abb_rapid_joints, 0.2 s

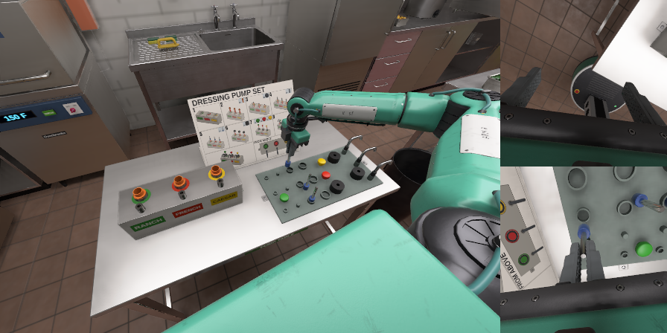R joints 83 69 -95 105 -96 78 -50, 539 -422 119, 1 0 -100, -100 8 -1, 8. L joints 94 78 -84 122 96 -98 60, 448 391 276, 0 0 -100, 26 -97 0, 110. Torso joints 670. Base. Head -27 48. Camera 123 -37 650, 59 -30 -75, -46 -89 0
T_ROB_R: MoveAbsJ [83.2,69.5,-95.5,104.6,-95.8,78.5,-49.8], vmax, fine, tool0;
T_ROB_R: g_MoveTo 8.0;
T_ROB_L: MoveAbsJ [94.4,77.8,-84.2,122.4,96.3,-98.1,60.1], vmax, fine, tool0;
T_ROB_L: g_MoveTo 110.0;
Set_torso [669.6];
Set_base [0.0,0.0,0.0];
Set_head [-27.2,48.3];

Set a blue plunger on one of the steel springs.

T_ROB_R: MoveAbsJ [85.8,65.5,-94.4,107.2,-94.6,82.1,-43.5], vmax, fine, tool0;
T_ROB_R: g_MoveTo 5.7;
Set_base [0.0,0.2,0.0];
Set_head [-27.1,48.3];
